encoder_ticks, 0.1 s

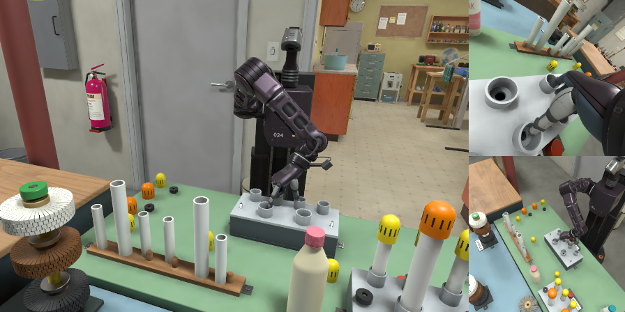R joints 122 -1 -133 103 97 -77 157, 472 -26 987, 7 3 -100, 42 -91 0, 56, tips 11 -7 104, 13 84 105, 6 38 52, -8 36 47, -18 35 43. Torso joints 677. Base. Camera 1281 -122 1451, -93 -6 -37, -8 100 3
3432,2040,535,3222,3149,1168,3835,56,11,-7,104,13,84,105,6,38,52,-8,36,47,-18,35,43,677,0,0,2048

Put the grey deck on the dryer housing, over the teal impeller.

3433,2039,535,3223,3149,1167,3835,65,10,-12,102,15,96,101,6,38,52,-9,36,47,-18,35,43,677,0,0,2048
